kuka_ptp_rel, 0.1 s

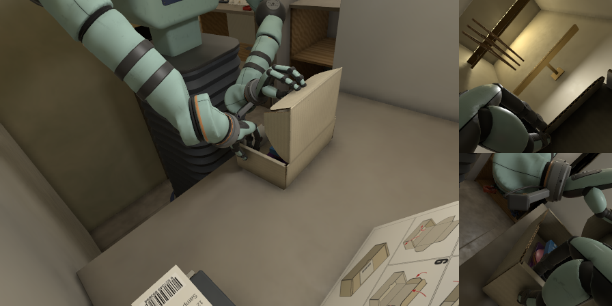R joints 86 56 -129 81 -2 45 45, 457 -228 895, 1 14 -99, 5 99 14, 6, tips 13 29 104, 17 46 105, 4 48 105. L joints 60 -5 -95 54 -22 -116 160, 514 -123 1019, 99 -7 -8, -8 0 -100, 1, tips 12 -34 104, 17 -46 106, 2 -49 107. Torso joints 334. Base. Camera 775 -571 1286, -57 52 -63, 74 66 -12

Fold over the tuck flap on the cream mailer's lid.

R: PTP_REL {A1 -0.01, A2 -0.04, A3 0.00, A4 -0.05, A5 0.00, A6 0.03, A7 0.01}
R: GRIP(0.0)
L: GRIP(0.0)
